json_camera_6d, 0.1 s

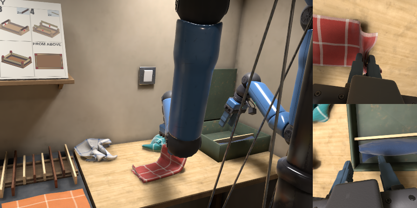R 319 88 1200, -33 82 47, 81 -1 58, 52. L 68 195 1107, 4 95 32, 85 -20 48, 12. Base. Camera 549, 5 -96 -26
{"right": {"position": [0.319, 0.088, 1.200], "rotation": [-0.480, -0.574, 0.664, 0.813, -0.007, 0.582], "gripper": 0.052}, "left": {"position": [0.068, 0.195, 1.107], "rotation": [-0.523, -0.251, 0.814, 0.851, -0.202, 0.485], "gripper": 0.012}, "base": [0.000, 0.000, 0.000]}

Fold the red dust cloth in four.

{"right": {"position": [0.319, 0.088, 1.200], "rotation": [-0.480, -0.574, 0.664, 0.814, -0.007, 0.581], "gripper": 0.052}, "left": {"position": [0.052, 0.190, 1.095], "rotation": [-0.524, -0.247, 0.815, 0.845, -0.269, 0.462], "gripper": 0.006}, "base": [0.000, 0.000, 0.000]}
